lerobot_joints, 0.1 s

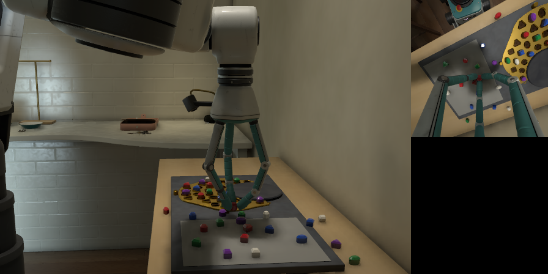R joints 79 30 -91 120 76 -90 47, 473 -17 57, 0 0 -100, 73 68 0, 11, tips 0 -12 199, 10 6 199, -10 6 199. Torso joints 336. Base. Camera 468 -741 301, -6 98 -17, 100 6 0
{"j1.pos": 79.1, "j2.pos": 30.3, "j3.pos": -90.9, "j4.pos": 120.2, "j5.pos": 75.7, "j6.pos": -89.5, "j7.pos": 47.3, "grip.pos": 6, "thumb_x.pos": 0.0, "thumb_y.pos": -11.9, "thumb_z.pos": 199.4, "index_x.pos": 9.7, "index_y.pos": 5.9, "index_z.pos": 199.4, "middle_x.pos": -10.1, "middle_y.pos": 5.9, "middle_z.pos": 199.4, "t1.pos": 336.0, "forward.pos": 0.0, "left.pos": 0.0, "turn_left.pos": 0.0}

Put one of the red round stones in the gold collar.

{"j1.pos": 80.6, "j2.pos": 21.1, "j3.pos": -91.7, "j4.pos": 116.3, "j5.pos": 77.0, "j6.pos": -89.8, "j7.pos": 43.3, "grip.pos": 0, "thumb_x.pos": 0.0, "thumb_y.pos": -8.4, "thumb_z.pos": 198.4, "index_x.pos": 5.5, "index_y.pos": 3.0, "index_z.pos": 198.0, "middle_x.pos": -5.5, "middle_y.pos": 3.0, "middle_z.pos": 197.9, "t1.pos": 335.5, "forward.pos": 0.0, "left.pos": 0.0, "turn_left.pos": 0.0}
